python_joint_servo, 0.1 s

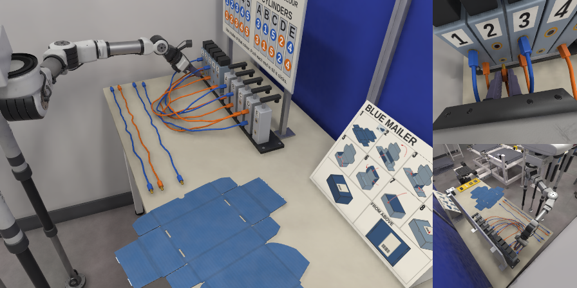R joints -79 84 95 72 91 38 6, 853 429 65, 71 4 -70, 5 -100 -1, 14. Torso joints 649. Base. Camera 447 -968 847, 26 73 -63, 94 -33 0
arm.servo_j([-1.375, 1.460, 1.658, 1.250, 1.584, 0.664, 0.099])
arm.gripper.move(0.014)
torso.move(0.649)
base.move(0.000, 0.000, 0.000)

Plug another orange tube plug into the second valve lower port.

arm.servo_j([-1.346, 1.455, 1.647, 1.209, 1.566, 0.672, 0.124])
arm.gripper.move(0.000)
